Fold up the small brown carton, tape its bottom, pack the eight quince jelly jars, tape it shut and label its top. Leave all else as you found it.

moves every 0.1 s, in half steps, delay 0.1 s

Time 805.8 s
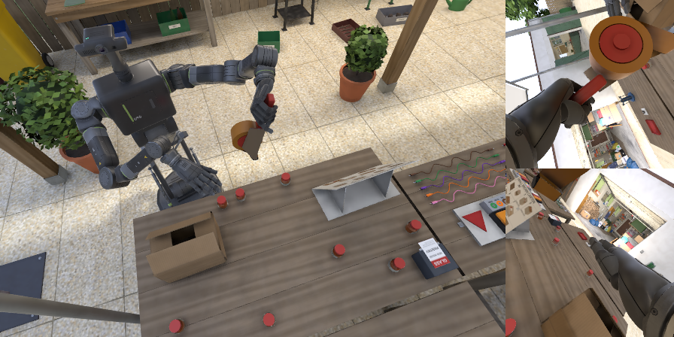C557 R440724378531593479577463448029t555604575i527643597m505653602r482645598l460623586e340732393 L509657392557546432577497563000t521434604i522430627m505471583r492473574l482473578e470680488

R491498496 B510464468
B513453457
B514447452
B514450454
B511459464
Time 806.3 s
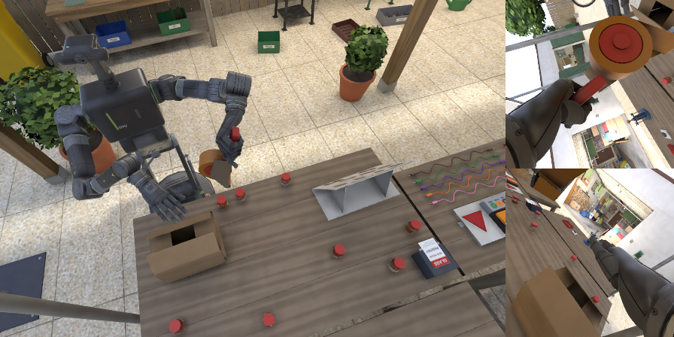C557 R403724346528593475568463437029t555604575i527643597m505653602r482645598l460623586e308732379 L473657351547546425586496551000t521434604i522430627m505471583r492473574l482473578e451680454

B507475478
hold
hold
hold
hold
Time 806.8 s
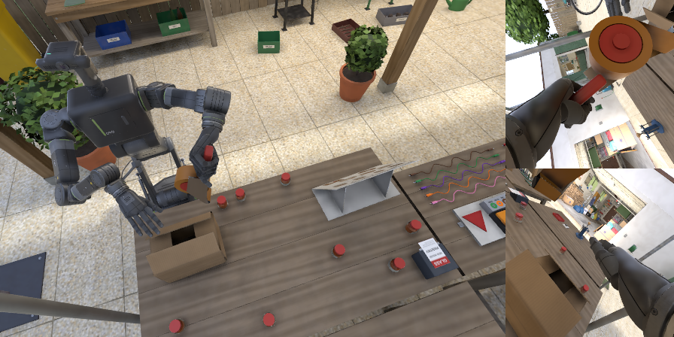C557 R397723344526593473567463435029t555604575i527643597m505653602r482645598l460623586e301731376 L468657346544546423587497549000t521433604i522430627m505471583r492473574l482473578e446680447

hold
hold
hold
hold
hold
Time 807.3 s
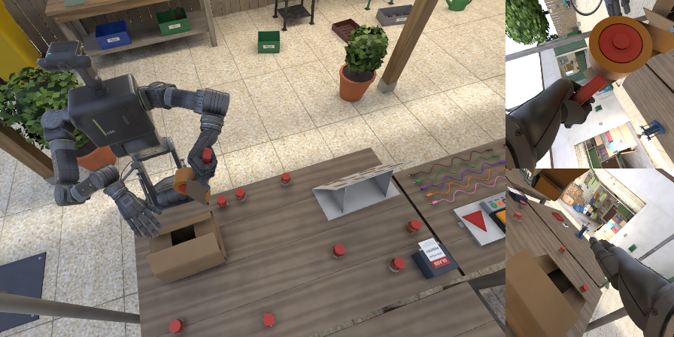C557 R394724341527593474566463435029t555604575i527643597m504653602r482645598l460623586e300732376 L465657343544546423587496548000t521433603i522430627m505471583r492473574l482473578e445680446

hold
hold
R494500499 L490498500
R492508498e507520506 L490506500e495518486
R496524501e514540510 L495520503e493538480
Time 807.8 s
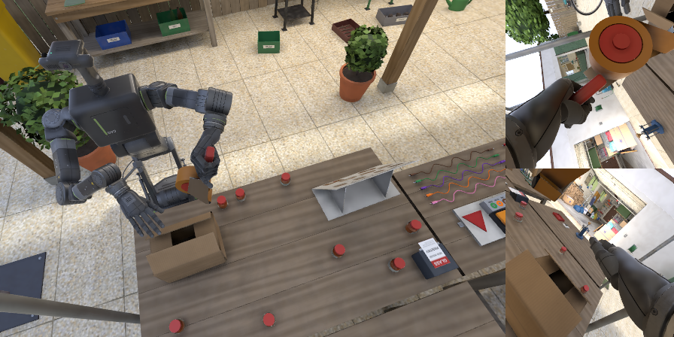C557 R395724342527593474566463435029t555604575i527643597m504653602r482645598l460623586e300733376 L466658344544546423587497548000t521433603i522430627m505471583r492473574l482473578e445681445

R499540504e516558510 L498540501e493556478
R501552504e514566510 L500552502e497566481
R498552501e513564507 L498550501e498564481
R496546501e511558505 L496544501e498556483
R496538501e512550501 L494536501e496546484
